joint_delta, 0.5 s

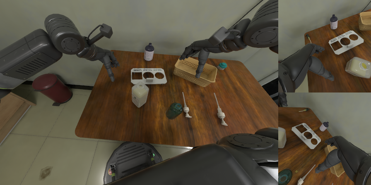R joints 34 102 0 133 -90 73 -135, 381 -341 241, 0 0 -100, 100 0 0, 96, tips 15 -12 123, 21 106 124, 4 106 125, -13 107 122, -28 104 102. L joints 94 27 -71 104 74 -77 66, 491 -26 181, -26 -29 -92, -94 30 16, 96, tips 15 12 123, 21 -106 124, 4 -106 125, -13 -107 122, -28 -104 102. Torso joints 184. Base. Head -17 48. Camera 145 -25 503, 51 -20 -84, -30 -95 5

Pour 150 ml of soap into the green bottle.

R501500499500500500500500 L386506563420652605296500
